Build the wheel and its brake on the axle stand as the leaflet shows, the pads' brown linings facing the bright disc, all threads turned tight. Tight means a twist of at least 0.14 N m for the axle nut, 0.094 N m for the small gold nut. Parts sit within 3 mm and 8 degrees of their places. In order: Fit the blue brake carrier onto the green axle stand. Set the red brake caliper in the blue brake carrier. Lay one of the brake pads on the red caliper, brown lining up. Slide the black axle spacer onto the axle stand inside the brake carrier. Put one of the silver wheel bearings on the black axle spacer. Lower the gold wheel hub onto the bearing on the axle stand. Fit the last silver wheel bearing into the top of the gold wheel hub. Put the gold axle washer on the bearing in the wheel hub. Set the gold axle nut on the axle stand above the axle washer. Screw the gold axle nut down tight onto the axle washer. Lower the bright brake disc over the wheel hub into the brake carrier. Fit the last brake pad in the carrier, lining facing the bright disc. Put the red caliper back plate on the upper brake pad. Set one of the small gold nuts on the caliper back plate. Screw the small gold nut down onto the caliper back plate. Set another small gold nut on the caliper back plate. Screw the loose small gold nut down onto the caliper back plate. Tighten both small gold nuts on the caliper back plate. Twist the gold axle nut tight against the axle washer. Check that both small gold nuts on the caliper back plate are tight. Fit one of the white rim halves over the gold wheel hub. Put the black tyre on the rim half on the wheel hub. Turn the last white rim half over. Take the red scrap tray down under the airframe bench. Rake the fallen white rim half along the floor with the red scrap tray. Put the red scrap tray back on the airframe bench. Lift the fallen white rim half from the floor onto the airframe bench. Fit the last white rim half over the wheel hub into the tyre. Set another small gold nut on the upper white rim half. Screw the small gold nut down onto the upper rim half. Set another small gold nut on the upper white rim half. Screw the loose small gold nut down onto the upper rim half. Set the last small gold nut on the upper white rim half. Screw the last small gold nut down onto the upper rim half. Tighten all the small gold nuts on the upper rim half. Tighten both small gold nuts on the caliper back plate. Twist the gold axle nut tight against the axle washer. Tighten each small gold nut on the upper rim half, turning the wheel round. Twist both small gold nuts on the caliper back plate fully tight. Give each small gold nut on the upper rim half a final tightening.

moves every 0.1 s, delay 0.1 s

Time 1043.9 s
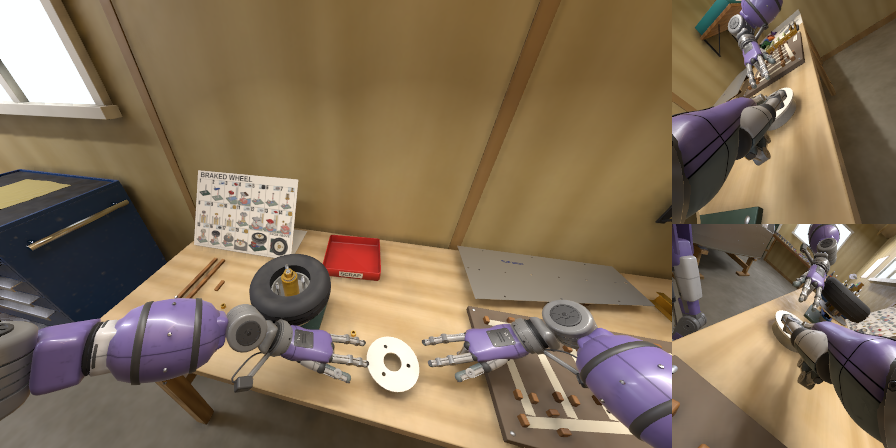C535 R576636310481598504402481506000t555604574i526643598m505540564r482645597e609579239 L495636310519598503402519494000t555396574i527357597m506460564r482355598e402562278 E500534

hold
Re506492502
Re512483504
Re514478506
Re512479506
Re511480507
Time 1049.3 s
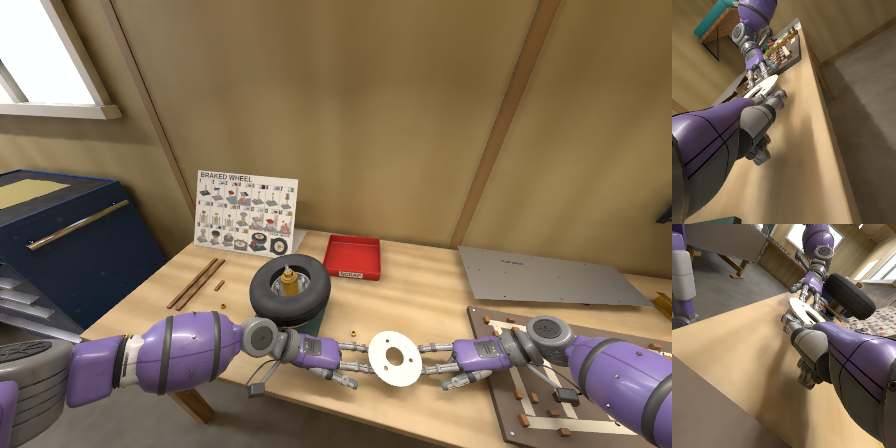C535 R570645309476597504403476508000t555604574i527641600m505540564r482643599e614569245 L499644310524597503403524496000t555396574i527356595m506460564r482356598e408571277 E500534

Ri500503496 Li499500501
Li497503504
R499499500i500504495 L501499500i495503504
R500497500i500502497 L500497500i494502503
R500494500 L500494500i495501501
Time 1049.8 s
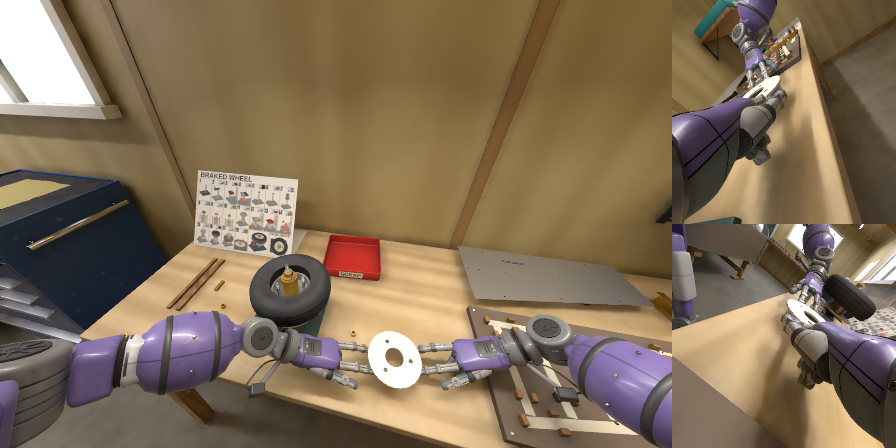C535 R570644309476597504403476508000t555604574i527641600m505540564r482643599e614569245 L500644310524597503403524496000t555396574i526359599m506460564r482357599e408571277 E500534

R500492499 L500492500i498497497
R500489500 L501489500i502495494
R500487500i500503496 L501487500i506495494
R500485500 L501484500i508498496e496488505
R499483500 L500482500i507498496
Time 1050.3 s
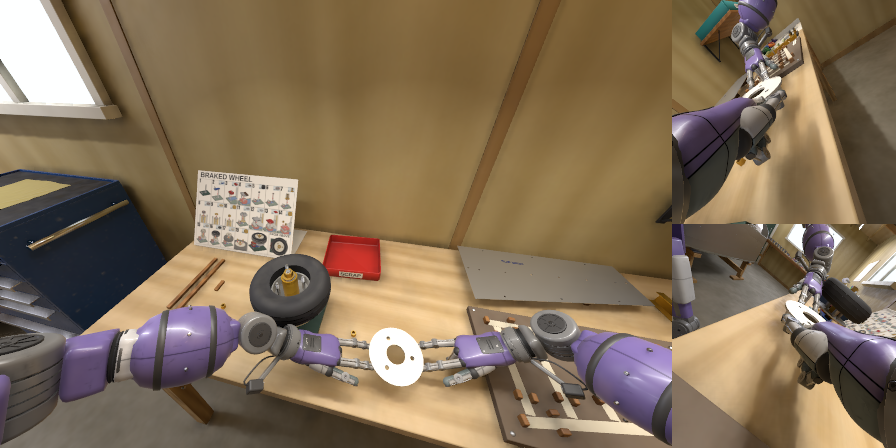C535 R570640309476597504403476508000t555604574i526640601m505540564r482643599e616567245 L500640310524597503403524496000t555396574i526358599m506460564r482356598e406568278 E500534

R499482500i500504495r501501499 L500482499i504497495
R500482500 L500483499i499495495
R500481500i500504495 L501482500i493498499
R500481500 L501482500i492500501
R499482500500499500500 L500482500500499500500i492501501
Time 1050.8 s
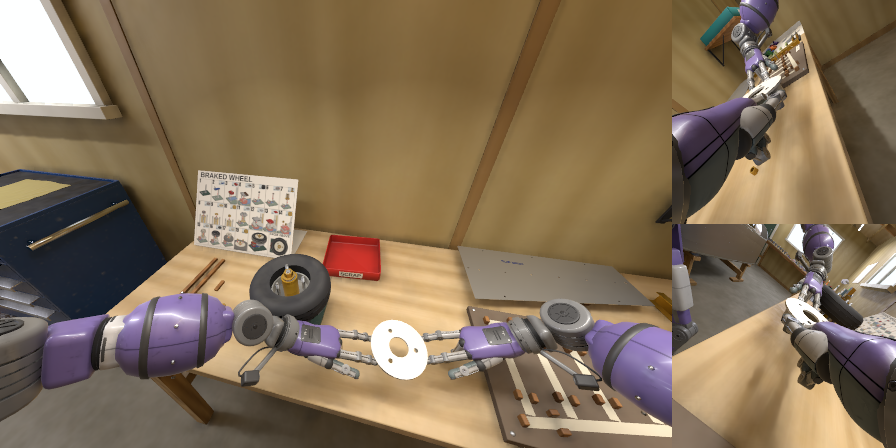C535 R570631309476597504403476508000t555604574i526640601m505540564r482643599e619562243 L500631310524597503403524496000t555396574i530356596m506460564r482356598e404562279 E500534

R499482500i501503496 L500482499i493500500
R499482501 L500481500i495498498
R499482500i500502497 L500482500i499497496
R500482500 L501482500i504497496e497488504
R500482500 L501481500i508497496
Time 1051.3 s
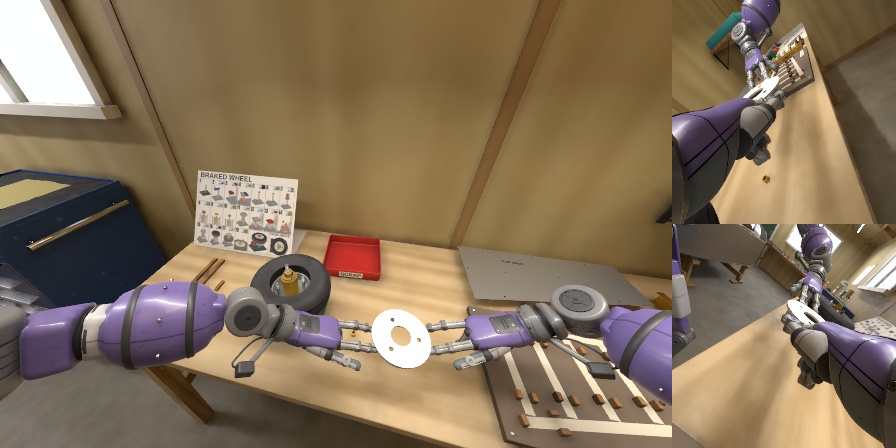C535 R570621309476597504403476507000t555604574i527641600m505540564r482643600e621557242 L499621310524597503403524495000t555396574i522357598m506460564r482356598e401558279 E500534

R500482500 L501482500i508497496
R500482500r500502498 L500482500i508498496
R500482500i500504495 L500482500i504497496
R500482501r500501499 L500482500i499497496
R500482501i500503496r500501499 L500482500i492496496
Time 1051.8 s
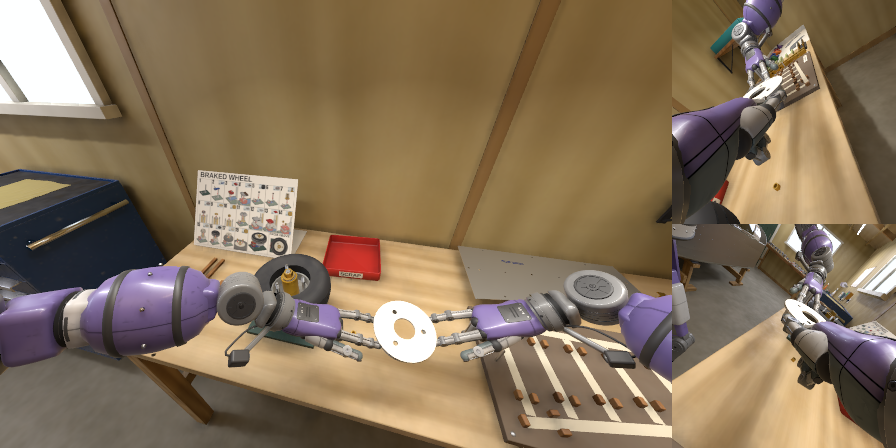C535 R570612309477597504403476507000t555604574i526640601m505540564r482644599e623552241 L500612310524597503403524495000t555396574i533358598m506460564r482356598e400552280 E500534

R500482500500499500500 L500482500499499500500i492497496
R500483500r501502498 L501483500i492497495
R499485500 L500485500i493497495
R499489500 L500488500500500500500i495499497
R499491499 L500490500i499500500
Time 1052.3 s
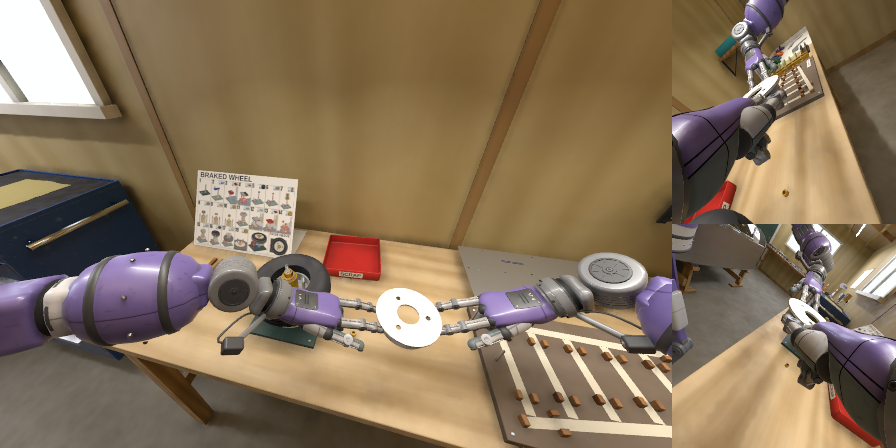C535 R570603309477597504403476506000t555604574i526641601m505540564r481643600e624549241 L499603309524597503403524494000t555396574i524355595m506460564r482356598e398548280 E500534

R499493500r501502497 L501493500i504502503
R499496500 L501496500i508503504
Li508503504
R500499500 Li506504504
Li502501502
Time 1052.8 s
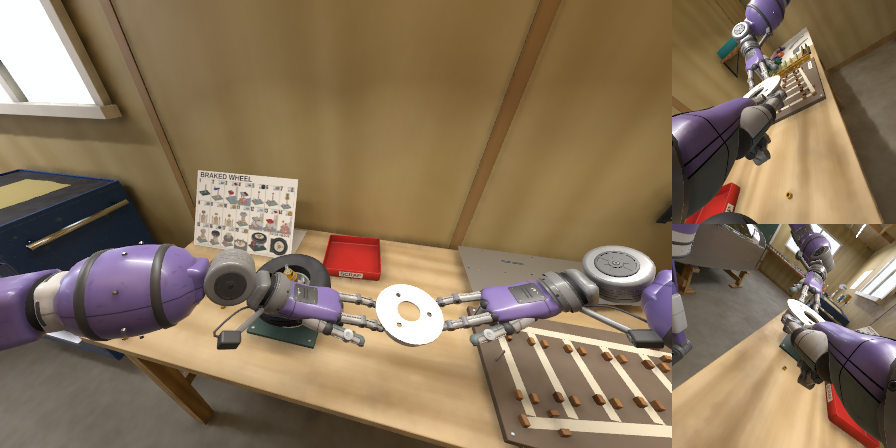C535 R570600309477597503403476506000t555604574i526640601m505540564r482643599e624548240 L500600309524597503403524494000t555396574i530359599m506460564r482356598e398547280 E500534

Li497497497
Li495496496
Li492496496
Li492496496
R499500500500500501500 L500500500500500499500i493497496
